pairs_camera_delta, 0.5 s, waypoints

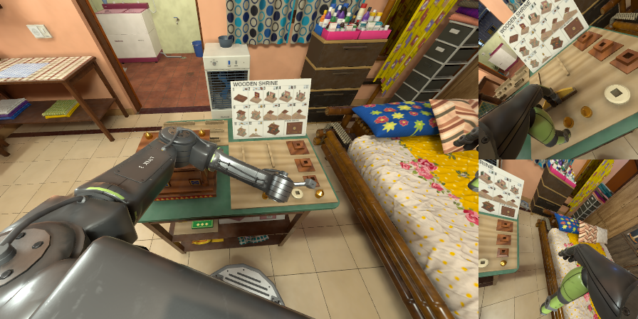R 424 3 304, 0 64 77, 55 -64 54, 96, tips 15 -12 123, 21 106 124, 4 106 125, -13 107 122, -28 104 102. L 118 117 665, 2 63 78, 8 77 -63, 56, tips 15 -12 124, 23 -82 126, 6 -82 125, -10 -40 66, -22 -39 59. Base. Head 18 50. Camera 1418, 0 -64 -77

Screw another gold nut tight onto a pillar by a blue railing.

R: position x=+0 y=+0 z=+0 rotation rx=+0.1 ry=-0.1 rz=-0.3 | L: position x=-9 y=+9 z=+4 rotation rx=+0.0 ry=+0.2 rz=-0.2 grip=+1 thumb thumb_x=+1 thumb_y=+0 thumb_z=+0 index index_x=+0 index_y=-1 index_z=+0 middle middle_x=+0 middle_y=-1 middle_z=+0 ring ring_x=+0 ring_y=+0 ring_z=+0 little little_x=+0 little_y=+0 little_z=+0 | base forward=+0 left=+0 turn_left=+0.0
